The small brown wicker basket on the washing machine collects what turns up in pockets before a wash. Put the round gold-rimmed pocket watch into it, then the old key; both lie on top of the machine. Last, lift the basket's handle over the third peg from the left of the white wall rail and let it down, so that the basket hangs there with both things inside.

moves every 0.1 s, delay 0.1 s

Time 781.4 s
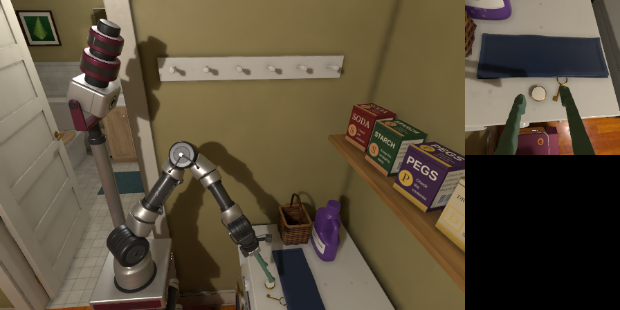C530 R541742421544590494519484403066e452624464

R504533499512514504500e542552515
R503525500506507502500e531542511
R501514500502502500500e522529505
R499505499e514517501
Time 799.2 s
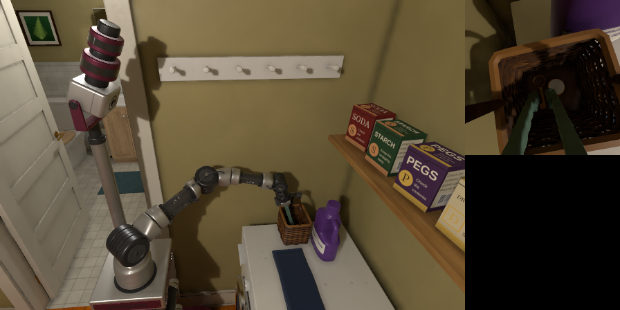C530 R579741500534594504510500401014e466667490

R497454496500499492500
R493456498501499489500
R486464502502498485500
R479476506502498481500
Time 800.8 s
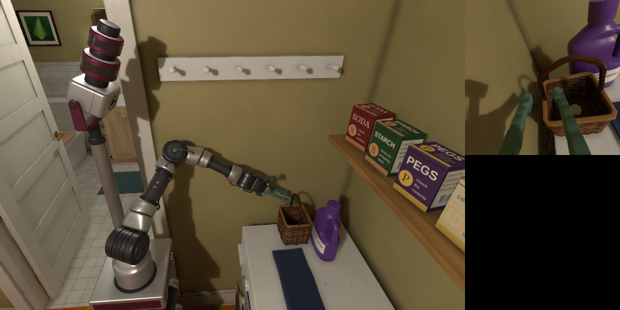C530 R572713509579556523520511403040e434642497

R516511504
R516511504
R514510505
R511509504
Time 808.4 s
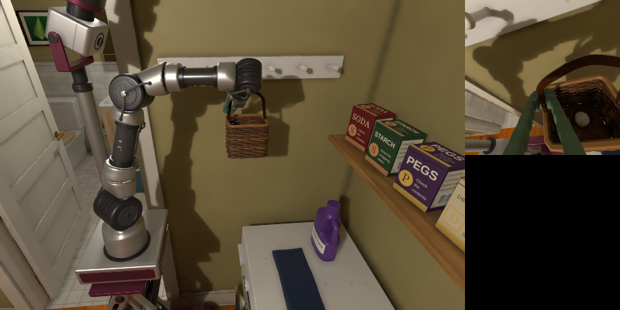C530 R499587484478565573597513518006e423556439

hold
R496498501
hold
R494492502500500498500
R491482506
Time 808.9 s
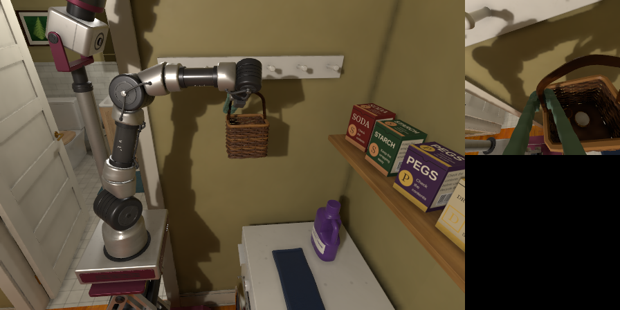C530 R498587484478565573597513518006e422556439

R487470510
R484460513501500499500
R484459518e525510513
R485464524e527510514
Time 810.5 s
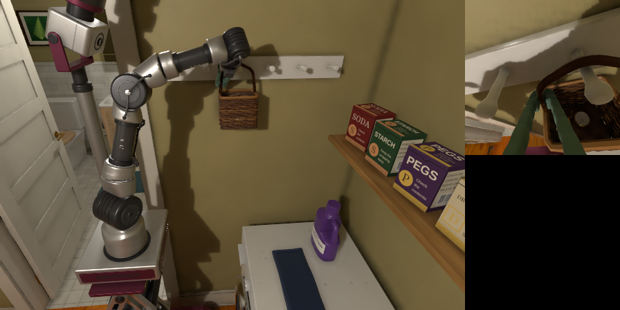C530 R490572512478564574598512519006e420556444

hold
hold
R495499500500500499500
hold
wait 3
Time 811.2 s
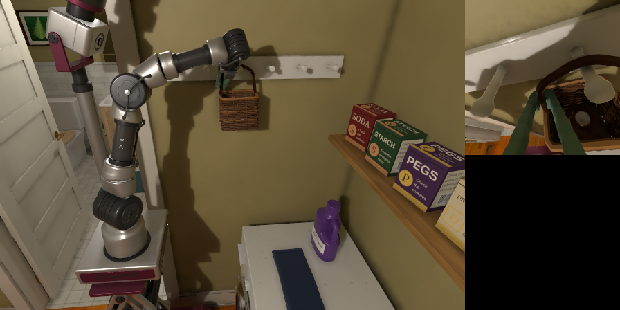C530 R490572512478564573598511519006e420557444

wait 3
R495500500500500500522
hold
R496500501
hold
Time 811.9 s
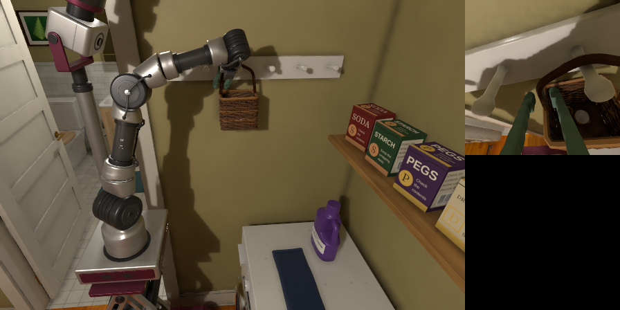C530 R490572512478564573597511519028e420557444

R496499499
R498498491500501500500
R501498480
R502498469
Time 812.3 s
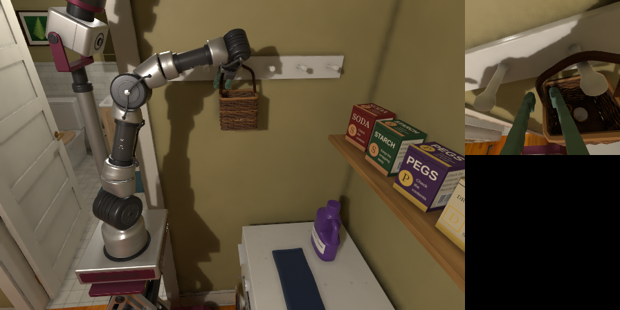C530 R491572509478564574598512519028e420557443

R502500461
R502505455e527507500
R503511453e528508500
R505516453e530508500
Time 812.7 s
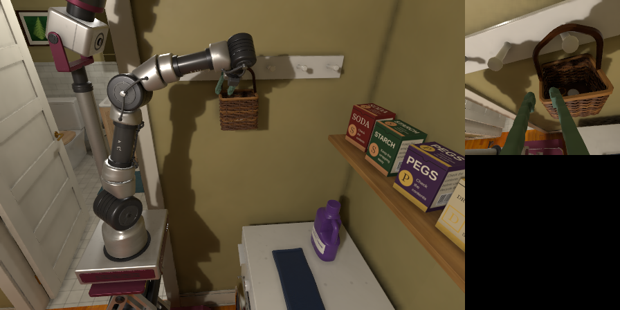C530 R494573491478564574598512519028e421556438

R506518459e532508499
R504515469e532509501
R502510479e531509504
R499504492e529510508
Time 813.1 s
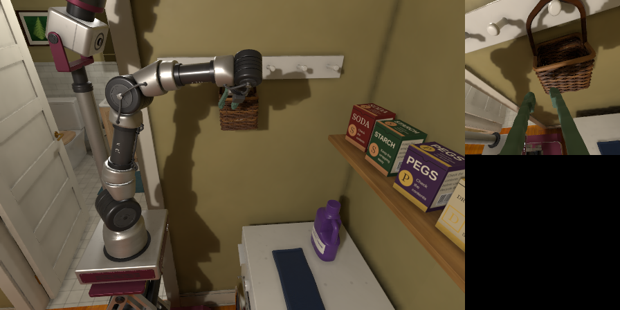C530 R498580474478563574598512519028e423555432

Re527509511
R497500502
hold
hold
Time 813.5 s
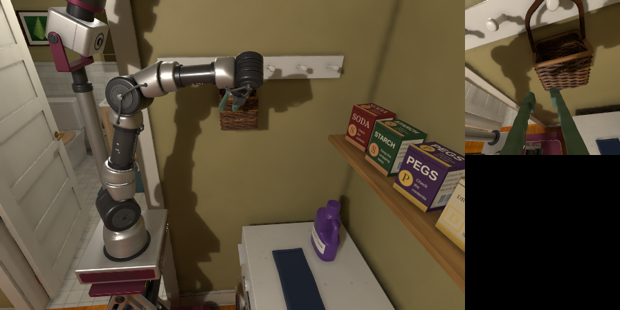C530 R498581472478564574598512519028e424555431

hold
hold
hold
hold
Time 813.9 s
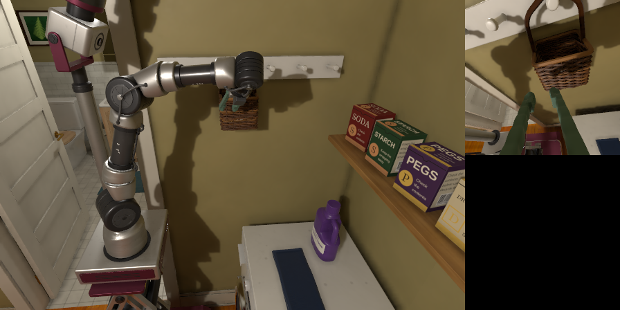C530 R498581472478564574598512519028e424555432

hold
hold
hold
hold
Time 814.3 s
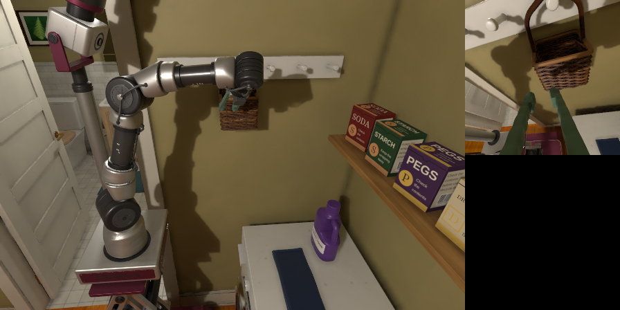C530 R498581472478564574598512519028e424555432

hold
hold
hold
hold
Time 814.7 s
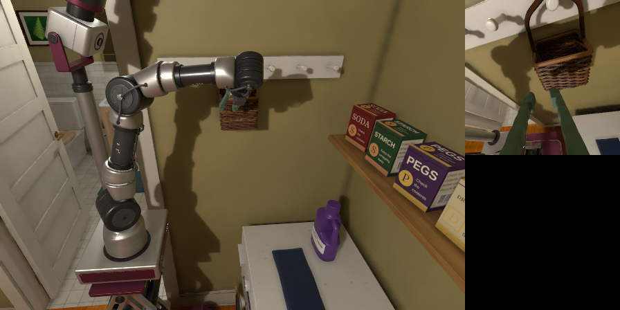C530 R498581472478564574598512519028e424555432

done
